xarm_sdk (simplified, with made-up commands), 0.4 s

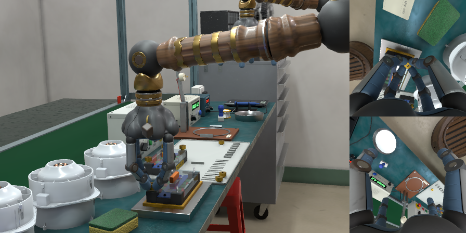R 621 -347 276, 0 0 -100, 0 100 0, 195, tips 0 -110 179, 109 0 179, 0 109 179, -109 0 179. L 666 644 77, 0 0 -100, 44 90 0, 14, tips 0 17 178, 17 2 179, 3 -17 179, -17 -2 179. Base. Camera 272 1627 426, 32 -93 -18, -95 -32 -3
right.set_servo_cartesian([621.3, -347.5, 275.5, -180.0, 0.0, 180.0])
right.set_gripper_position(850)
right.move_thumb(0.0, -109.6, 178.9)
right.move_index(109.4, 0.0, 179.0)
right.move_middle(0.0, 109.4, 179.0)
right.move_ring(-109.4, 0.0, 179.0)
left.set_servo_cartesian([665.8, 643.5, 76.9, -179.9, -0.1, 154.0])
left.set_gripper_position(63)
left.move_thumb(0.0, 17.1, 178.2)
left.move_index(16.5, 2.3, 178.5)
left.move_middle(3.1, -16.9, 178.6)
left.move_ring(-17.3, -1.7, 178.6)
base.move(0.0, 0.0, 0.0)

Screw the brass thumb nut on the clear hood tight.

right.set_servo_cartesian([621.4, -347.3, 275.5, -180.0, 0.0, 180.0])
left.set_servo_cartesian([666.4, 643.3, 76.4, -179.8, -0.2, 148.4])
left.set_gripper_position(1)
left.move_thumb(-1.0, 9.0, 173.8)
left.move_index(3.7, 0.1, 171.7)
left.move_middle(3.8, -4.1, 172.5)
left.move_ring(-4.4, -0.5, 172.4)
base.move(0.0, -0.1, 0.0)
